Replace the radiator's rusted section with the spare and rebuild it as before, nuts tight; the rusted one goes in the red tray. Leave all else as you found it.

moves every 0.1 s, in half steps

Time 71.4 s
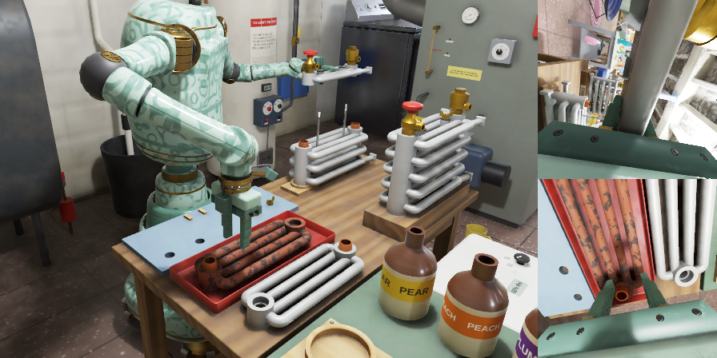C525 R485630450500600500572500430046e421543462 L573584691572497431498400502023e461590719

R407506470
R433504478
R465502486
hold
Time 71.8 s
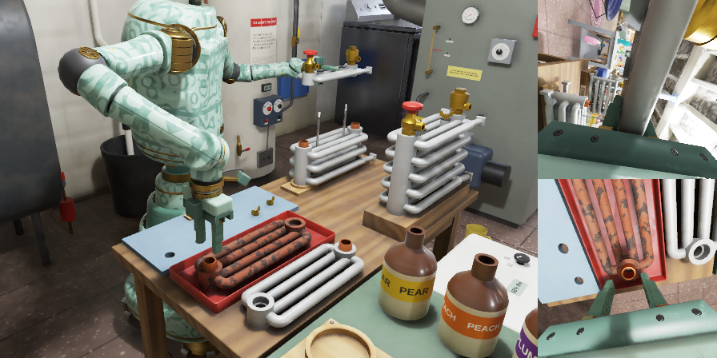C525 R477630447500600500572500430046e414542464 L573584691572497431498400502023e461590719

hold
R496500498502500499500
hold
hold
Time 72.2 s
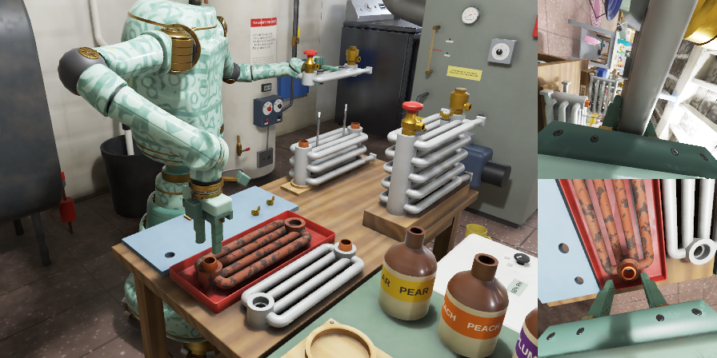C525 R477630447500600500572500430046e414542464 L573584691572497431498400502023e461590719

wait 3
R496502498
hold
R496502498
hold
hold
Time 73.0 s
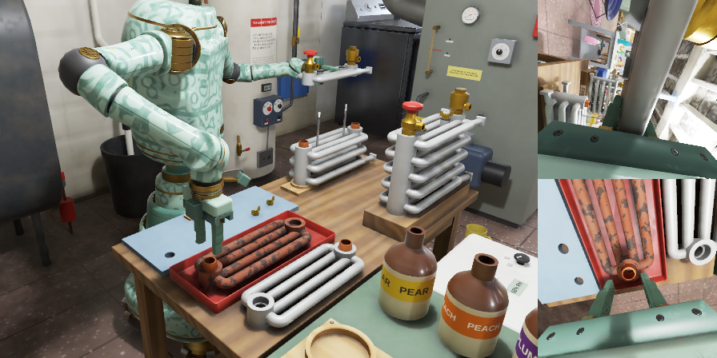C525 R477631447500600500572500430046e414542464 L573584691572497431498400502023e461590719

R496522495
R500546493
R500552493
R496546495
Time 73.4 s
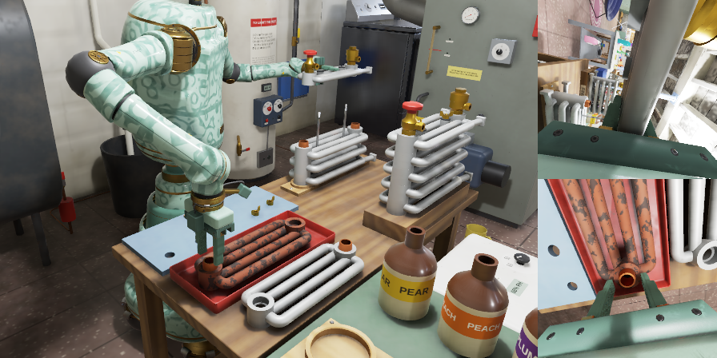C525 R478639447500600500572500430046e419543463 L573584691572497431498400502023e461590719

R493526498
R494508499
hold
R496500498500500500500
